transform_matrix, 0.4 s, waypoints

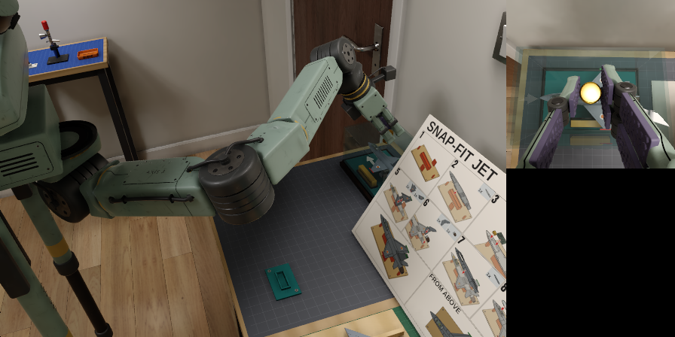R 901 -50 154, 58 -6 -82, -10 -100 0, 23. Base. Camera 338 -758 715, 24 76 -60, 93 -37 -9
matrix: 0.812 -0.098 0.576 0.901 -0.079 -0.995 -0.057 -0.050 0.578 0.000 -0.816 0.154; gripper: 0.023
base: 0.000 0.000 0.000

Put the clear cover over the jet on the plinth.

matrix: 0.811 -0.097 0.576 0.900 -0.079 -0.995 -0.057 -0.050 0.579 0.000 -0.815 0.152; gripper: 0.013
